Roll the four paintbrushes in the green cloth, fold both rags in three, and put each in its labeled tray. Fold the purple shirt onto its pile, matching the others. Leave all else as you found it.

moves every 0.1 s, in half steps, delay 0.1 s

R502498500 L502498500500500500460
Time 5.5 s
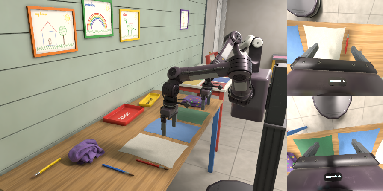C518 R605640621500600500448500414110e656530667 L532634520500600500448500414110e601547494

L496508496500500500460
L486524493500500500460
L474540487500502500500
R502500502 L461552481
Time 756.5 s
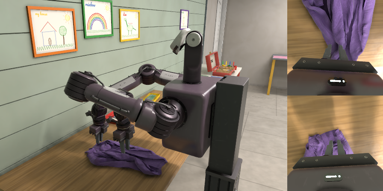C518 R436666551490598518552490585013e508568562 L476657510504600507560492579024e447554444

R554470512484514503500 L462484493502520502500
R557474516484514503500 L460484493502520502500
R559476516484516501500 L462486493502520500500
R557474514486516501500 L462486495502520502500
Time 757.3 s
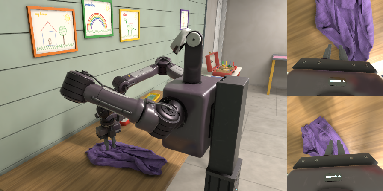C518 R459654556487599498570511571013e532563590 L458652508506599509582490556024e447551434

R564496490492516496500e539500523 L466500503500520502500
R564498486494516494500 L466500503502522502500
R566498486494516494500 L466498503502522504500
R566498486494516494500 L466498503502520504500
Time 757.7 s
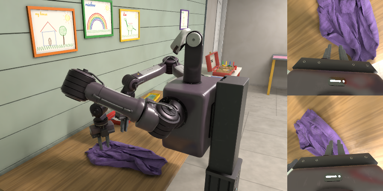C518 R473653555489599493578513561013e542563596 L450652509506599509590491542024e447550434

R560500488494514494500 L470498503500518502500e496508508
R554500488494512496500 L472498503500516502500e492516506
R544500490496510496500 L478500503502512502500e494514506
R532500493498508496500 L484500501500510502500
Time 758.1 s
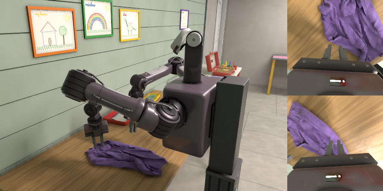C518 R486653553491599489585513551013e551565600 L443652510505599509596492528024e447552435

R518498495498504498500 L492500500500506500500
hold
hold
L502498498
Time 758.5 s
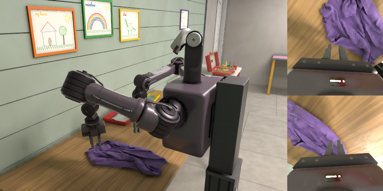C518 R490653552493599488587512548013e554565601 L440652510506599509597492523024e447552436

hold
hold
R500500496
L502498496
hold
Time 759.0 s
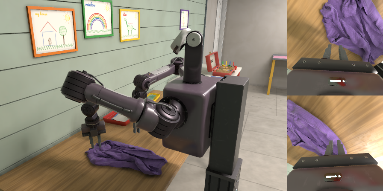C518 R490653552493599488587512548013e553565601 L441652510506599509597492524024e447552436

hold
hold
R502502496500496500531 L502504504500500502518
R502506492502490502500 L502510508498500502500
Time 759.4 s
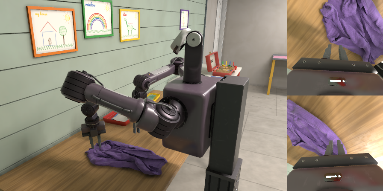C518 R490653552493599488587512548013e553565601 L440652510505599509597493524024e447552435

R502508490502484502500 L504516510496500502500
R502510488502482502500 L506518512496500502500
R501512486500482502500 L507518514496500502500
R503512484500480502500 L505518514496500504500
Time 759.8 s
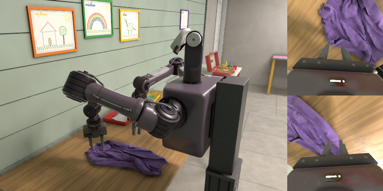C518 R489655549493599489580513558033e551566600 L441656513504600506597495524042e446553440

R503512486502480502500 L504518512496500504500
R501512486502480504500 L504518512496500502500
R501512486502482504500 L504520510496500502500
R503512486502482502500 L504520510496500504500
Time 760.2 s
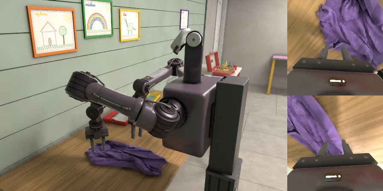C518 R490658546492599488570514570044e549567600 L442660516502600503597497524042e446555447

R501512486502480502500e486496495 L504522510496500504500
R501512486500480502500 L504522508
R501514486500480502500 L502522506
R501518486502482502500 L504522504500500500500
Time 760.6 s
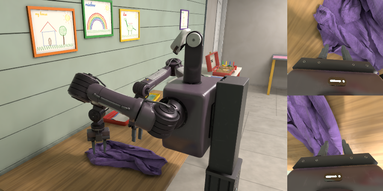C518 R490661544493599488559514580044e546567599 L442665518500600500597500524042e447558452

R501524486504488502500 L504522502
R501530486504492500500 L502518502
R502530488504496498500 L502514500
R500524492504498498500 L502510500
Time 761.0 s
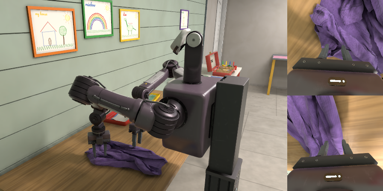C518 R490667541494599490551512585044e542569597 L443670519500600500597500524042e446561454

R502512496 L502506498
R502502498
L502498498
hold
R500500498 L500500498
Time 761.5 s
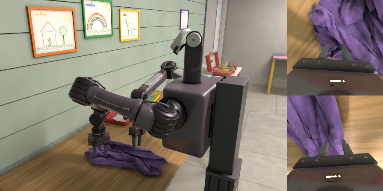C518 R490670540495599491551510585044e539571596 L443671519500600500597500524042e446562455

R500510498502500500500 L500506498
R500518496504500498500 L498514498
R500522496504500498500 L498518498
R500522496504500498500 L498518498
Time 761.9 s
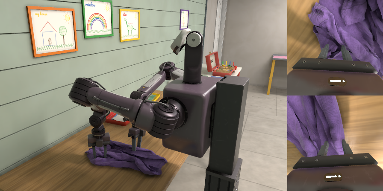C518 R490673540496600493551508586044e537572595 L442673519500600500597500524042e446563455

L500510498
R502502498
R502500498500500500497
R502500498500500500496
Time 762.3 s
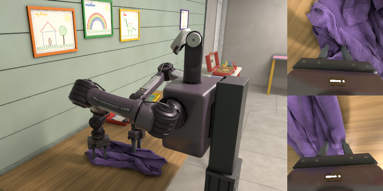C518 R489675540496600494551507586044e535573594 L442675519500600500597500524042e446564456

R502500498500500500509
hold
hold
hold
hold
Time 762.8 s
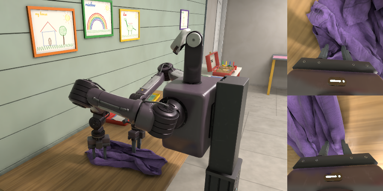C518 R490675540496600495551507586040e535573594 L442675519500600500597500524042e446564456

hold
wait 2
R502500500500502500497 L502500498500500500497
L502500498500500500496
L502500500500500500508
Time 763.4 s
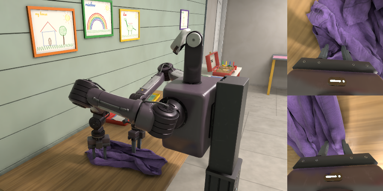C518 R490675540496600495552507585043e535573594 L442675519500600500597500524042e446564456

R502500498500500500496
R502500498500500500497
L500500498500500500497
R500500498500498502497
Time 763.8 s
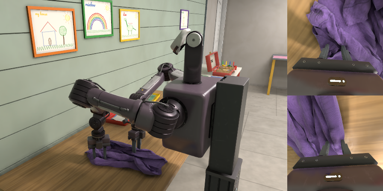C518 R490675540497600495552506585037e535573594 L442675519500600500597500524040e446564456

hold
R502500498500500500497
L502500498500500500497
R500500498500500500497
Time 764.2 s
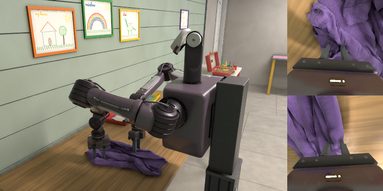C518 R490675540496600495551507586031e535573594 L442675519500600500597500524032e446564456

L502498498500500502497
R502498500500500500497
L500500500500500500497
R500500498500500500497 L500500500
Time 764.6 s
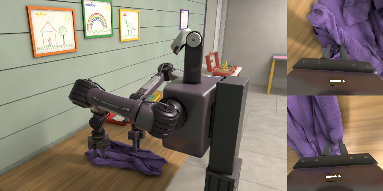C518 R490675540496600495551506586025e535573594 L442675519500600500597500524026e446564456

R500500498 L502500498500500500497
R502500498500500500497
L502498498500500500497
R502500500500500500497
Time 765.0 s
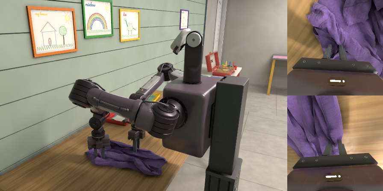C518 R490675540497600495551506586020e534573594 L442675519500600500597500524021e446564456

L502500500500500500497
R500500498500500500497
L502500498500500500497
R502500498500500502497
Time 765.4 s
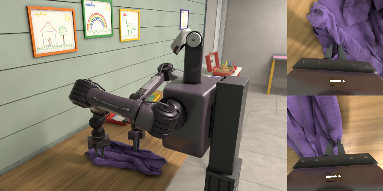C518 R489675540497600495551506586015e534573594 L442675519500600500597500524015e446564456

L500498498500500500497
R502500500500500500497
L502500500500500500497
R500500498500500500497 L502500500
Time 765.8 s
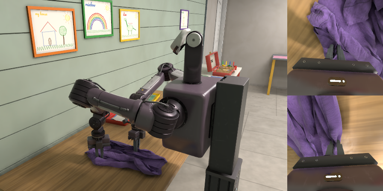C518 R490675540496600495551507586010e535573594 L442675519500600500597500524008e446564456

L502498498500500500497
L502498498
R502500498
hold
R500500496500500500496
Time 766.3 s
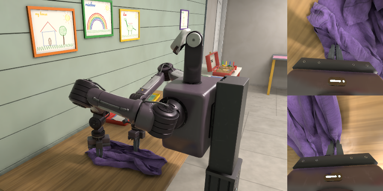C518 R490675540496600495551506586007e535573594 L442675519500600500597500524003e446564456

R498500494 L502500498500500500496
R498500492
R498500492
R498500492 L500498500500500500508
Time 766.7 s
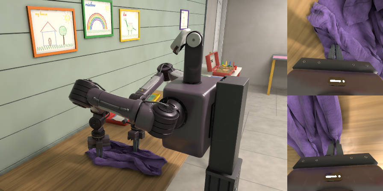C518 R489675539496600495551507586006e534573594 L442675519500600500597500524003e446564456

R498500494
R498500494
R498500494 L502500498
hold
